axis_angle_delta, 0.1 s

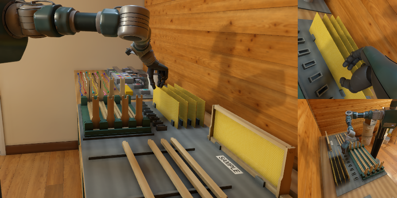R 526 -443 1045, 6 -8 -100, 93 -35 8, 26, tips 15 27 124, 23 67 125, 6 67 125, -10 40 66, -21 39 60. Base. Camera -715 -898 1323, 90 36 -25, 38 -93 3

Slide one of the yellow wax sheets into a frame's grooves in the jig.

position: 2.5 -0.3 -0.4; rotation: 0.16 0.02 -0.99 9.6; gripper: 2.6; thumb: 0.0 0.0 0.0; index: 0.0 0.0 0.0; middle: 0.0 0.0 0.0; ring: 0.0 0.0 0.0; little: 0.0 0.0 0.0
base: 0.0 0.0 0.0
